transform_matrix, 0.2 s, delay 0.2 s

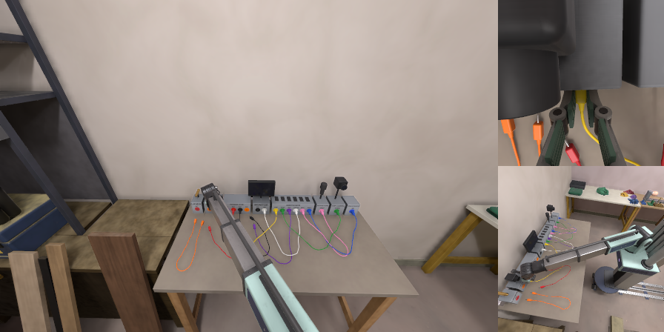R 849 402 893, 33 0 -94, 0 -100 0, 13. Base. Camera 46 172 1691, 86 2 -50, 2 -100 0
matrix: 0.944 0.000 0.329 0.849 0.000 -1.000 0.002 0.402 0.329 -0.002 -0.944 0.893; gripper: 0.013
base: 0.000 0.000 0.000

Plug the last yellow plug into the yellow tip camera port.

matrix: 0.944 0.000 0.329 0.849 0.000 -1.000 0.002 0.402 0.329 -0.002 -0.944 0.894; gripper: 0.030
